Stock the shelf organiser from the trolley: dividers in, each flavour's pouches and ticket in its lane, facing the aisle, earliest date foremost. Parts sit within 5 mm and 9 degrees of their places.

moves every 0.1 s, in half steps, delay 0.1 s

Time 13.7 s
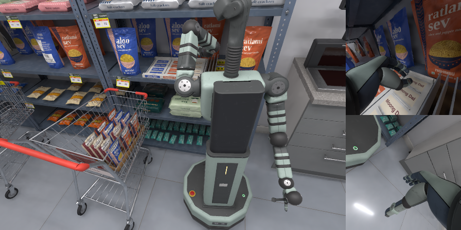C542 R641786367511597480537515592081t513490603i518589604m503590605r489590602e625698413 L542648581524573564577526442013t513473604i520448605m505448605r492466556e520578500

L524504467490470482500
L522504464490470482500
L521506462490470482500
L520508468490470482500e538506489
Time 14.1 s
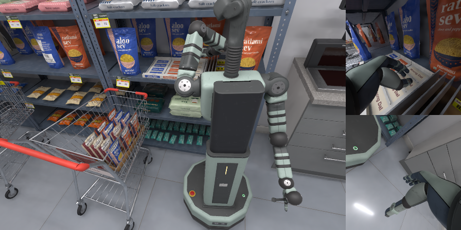C542 R641786367511597480537515592081t513490603i518589604m503590605r489590602e625698413 L548649573520574564591511460013t513473604i520448605m505448605r492466556e527579498

L519512476493474485500e539506488
L515516487495482488500e530512496
L510522497496488493500
L505520506496494495500
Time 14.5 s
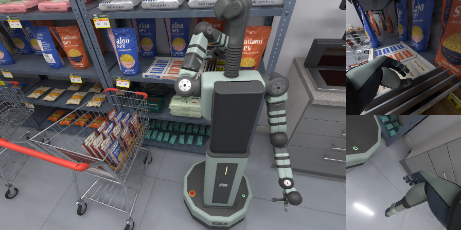C542 R641786367511597480537515592081t513490603i518589604m503590605r489590602e625698413 L552653570517575564597501474013t513473604i520448605m505448605r492466556e534582498

L502512509499498498500
L500506503
hold
hold
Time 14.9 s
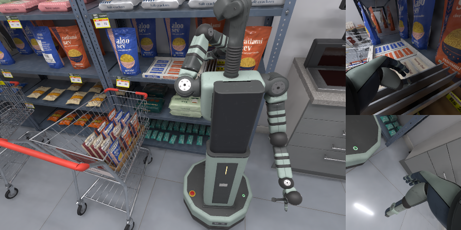C542 R641786367511597480537515592081t513490603i518589604m503590605r489590602e625698413 L552655572516576563597500475013t513473604i520448605m505448605r492466556e535584499

hold
hold
L494498499
hold
hold
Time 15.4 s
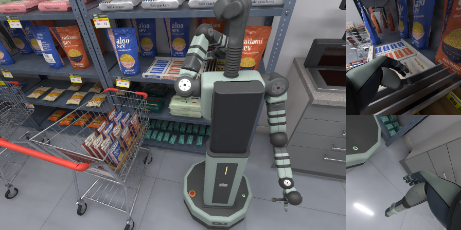C542 R641786367511597480537515592081t513490603i518589604m503590605r489590602e625698413 L552655572516576563597500475013t513473604i520448605m505448605r492466556e534583499

hold
L496502501
L494508502499500498500
L490516503
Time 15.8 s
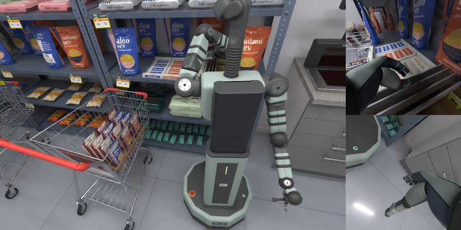C542 R641786367511597480537515592081t513490603i518589604m503590605r489590602e625698413 L551655572517576563597500475013t513473604i520448605m505448605r492466556e534584499

L490522503499498498500
L491526502
L496524501
L497518500
